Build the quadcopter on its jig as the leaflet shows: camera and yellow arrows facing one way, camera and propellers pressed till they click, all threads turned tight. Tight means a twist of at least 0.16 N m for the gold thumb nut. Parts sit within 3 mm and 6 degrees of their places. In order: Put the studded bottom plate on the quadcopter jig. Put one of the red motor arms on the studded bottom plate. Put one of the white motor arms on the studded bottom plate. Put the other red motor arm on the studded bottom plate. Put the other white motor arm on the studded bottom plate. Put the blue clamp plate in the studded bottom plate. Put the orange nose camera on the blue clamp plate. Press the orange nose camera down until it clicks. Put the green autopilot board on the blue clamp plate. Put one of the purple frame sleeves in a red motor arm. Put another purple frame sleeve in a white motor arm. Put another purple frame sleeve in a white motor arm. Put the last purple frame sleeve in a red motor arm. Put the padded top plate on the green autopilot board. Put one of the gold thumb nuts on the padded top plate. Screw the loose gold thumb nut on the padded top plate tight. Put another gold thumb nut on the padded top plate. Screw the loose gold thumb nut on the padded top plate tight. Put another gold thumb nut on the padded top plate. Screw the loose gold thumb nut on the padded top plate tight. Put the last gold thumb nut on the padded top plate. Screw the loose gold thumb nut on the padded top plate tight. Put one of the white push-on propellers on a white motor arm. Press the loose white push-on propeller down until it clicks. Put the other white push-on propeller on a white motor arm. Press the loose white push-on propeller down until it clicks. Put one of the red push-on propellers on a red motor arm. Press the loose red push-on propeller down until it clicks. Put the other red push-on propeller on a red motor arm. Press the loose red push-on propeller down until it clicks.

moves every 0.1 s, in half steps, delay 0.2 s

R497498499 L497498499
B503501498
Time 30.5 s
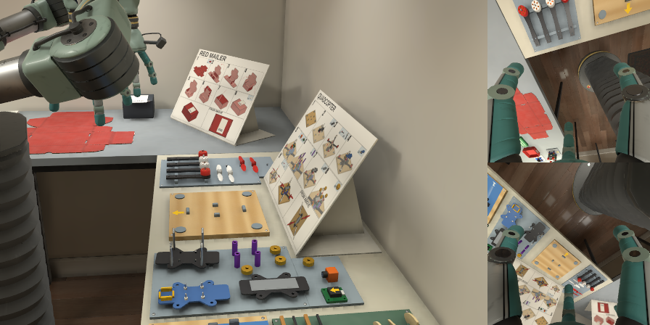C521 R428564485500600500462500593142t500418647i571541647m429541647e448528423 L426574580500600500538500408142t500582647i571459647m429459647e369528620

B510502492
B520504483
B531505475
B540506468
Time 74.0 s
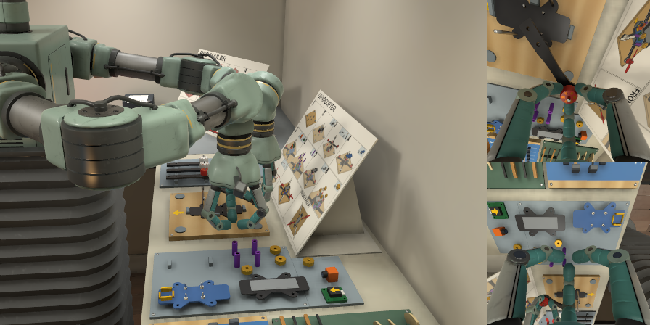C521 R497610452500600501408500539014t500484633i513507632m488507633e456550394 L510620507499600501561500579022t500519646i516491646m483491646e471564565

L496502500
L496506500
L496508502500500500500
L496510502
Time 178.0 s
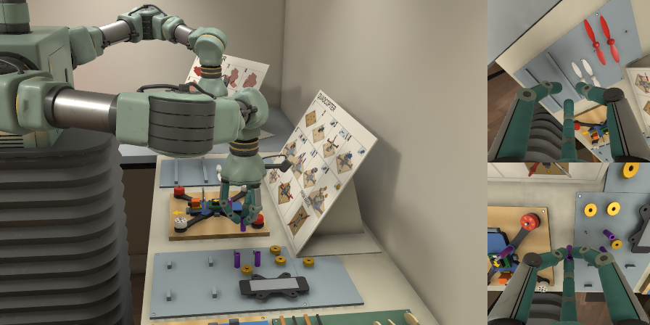C521 R500623490500600500463500407006t500490646i511506646m490506647e477551425 L479609601500600500600500507025t500521647i518490647m482490646e425540646

R415468608
R424476594
R443490570i486494492
R460500544
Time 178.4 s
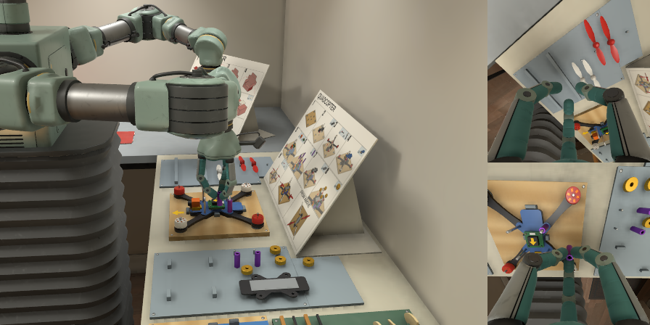C521 R486617508500600500463500407006t500490646i511506646m490506647e481549439 L479609601500600500600500507025t500521647i518490647m482490646e425540646

R478506521
hold
hold
R497498499
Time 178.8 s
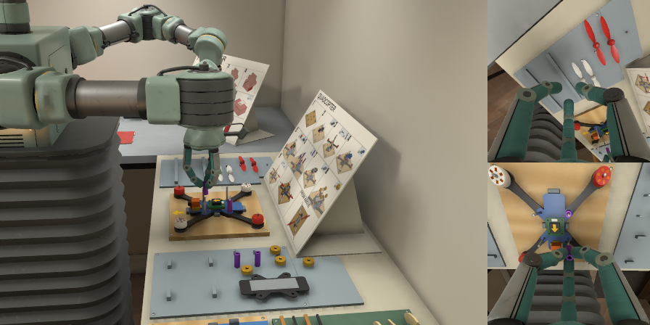C521 R479616518500600500463500407006t500490646i511506646m490506647e483549448 L479609601500600500600500507025t500521647i518490647m482490646e425540646

hold
hold
hold
hold
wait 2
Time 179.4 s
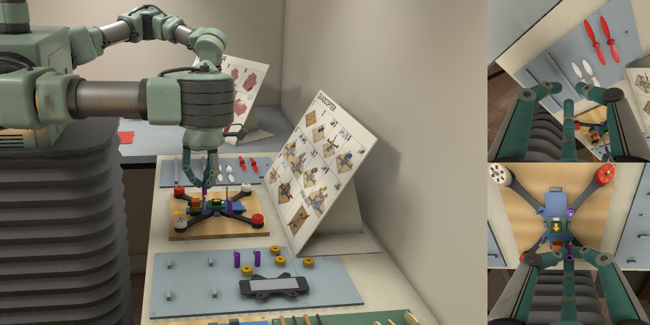C521 R479617518500600500463500407006t500490646i511506646m490506647e483550449 L479609601500600500600500507025t500521647i518490647m482490646e425540646

hold
R498498496
R500500496500500504500
R501502493
R502504495
R500506496
R498508496
R496510497t500509495m515493491
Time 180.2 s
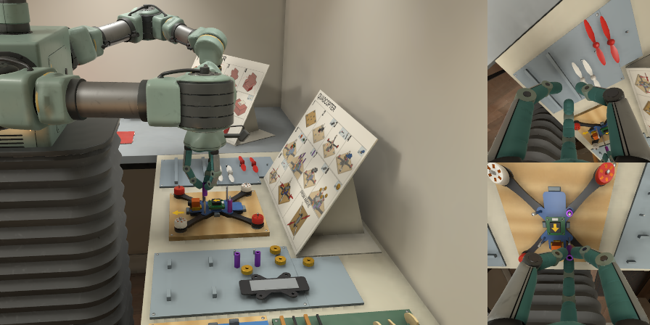C521 R479617518498600500463499407006t500490646i511506646m490506647e483550448 L479609601500600500600500507025t500521647i518490647m482490646e425540646

R496510497
R497508499
R499504498
hold
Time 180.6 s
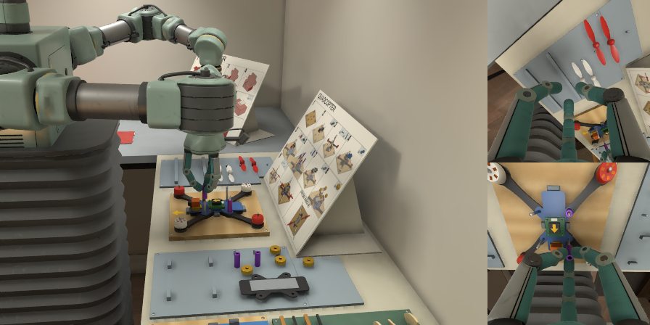C521 R479619518498600500463499407006t500490646i511506646m490506647e483551448 L479609601500600500600500507025t500521647i518490647m482490646e425540646

hold
hold
hold
hold
